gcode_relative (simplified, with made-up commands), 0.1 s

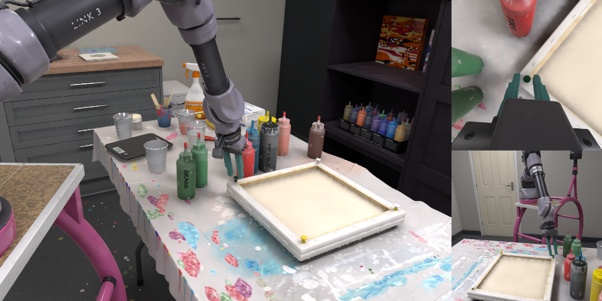R 676 446 87, 18 30 -94, 87 -49 1, 23. Camera 595 -552 597, 5 91 -40, 100 -4 3

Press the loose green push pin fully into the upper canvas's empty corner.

G91 G1 X0.4 Y0.7 Z0.2 A-3.5 B2.1 C-0.1 S22.9
